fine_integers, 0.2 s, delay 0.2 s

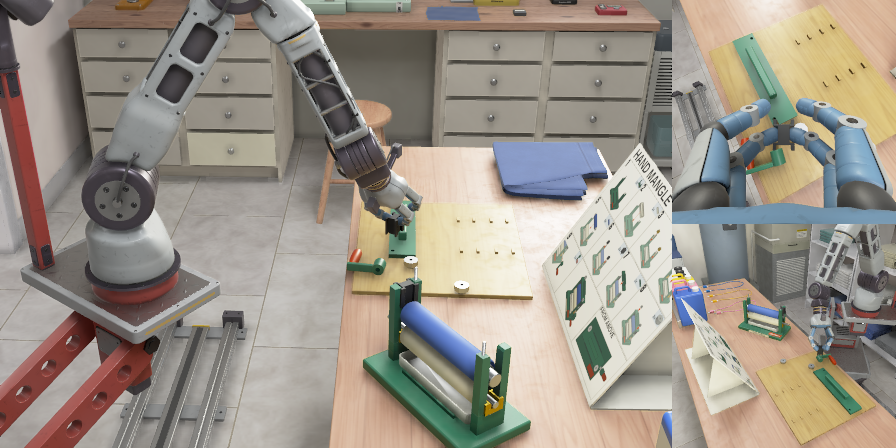R 742 -280 132, 64 10 -76, 15 -99 0, 28, tips 19 -22 146, 18 22 146, -18 12 143, -18 -13 143. Base. Camera -551 -1165 947, 68 55 -47, 63 -78 -1
74204,-28001,13156,-28903,-2099,-10622,2767,1859,-2203,14632,1842,2165,14647,-1842,1168,14271,-1842,-1270,14332,0,0,0

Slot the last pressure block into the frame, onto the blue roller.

68293,-35590,15424,-29353,-757,-10670,2794,1858,-2216,14635,1842,2194,14655,-1842,-456,13435,-1842,414,13515,5,8,0
